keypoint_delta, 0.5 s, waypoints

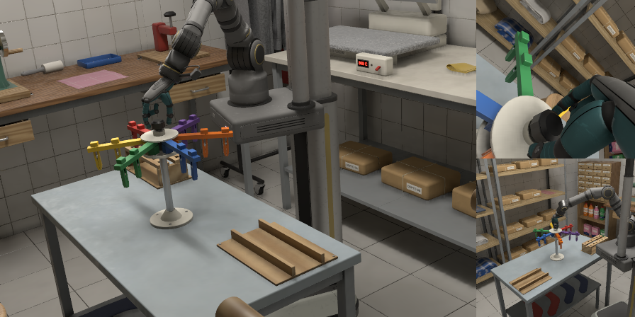R -255 493 1631, 0 100 1, -92 0 -40, 27, tips 14 12 105, 12 67 106, 5 38 56. Base. Camera 775, -3 35 94, 100 9 0

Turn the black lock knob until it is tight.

R501501499456501533545501468t500499500i501501500m500499506 B500500500
